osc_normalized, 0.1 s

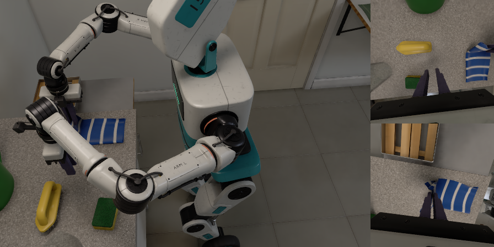R 527 -97 67, 0 0 -100, -100 10 0, 7. L 510 155 141, 0 0 -100, -10 -99 0, 23. Base. Camera 267 755 1021, -12 -61 -78, -98 20 -1

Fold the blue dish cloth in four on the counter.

[-0.033, 0.004, 0.010, -0.004, -0.017, 0.000, 0.90, 0.000, 0.000, 0.000, 0.000, 0.000, 0.000, 0.65, 0.000, 0.000, 0.000]
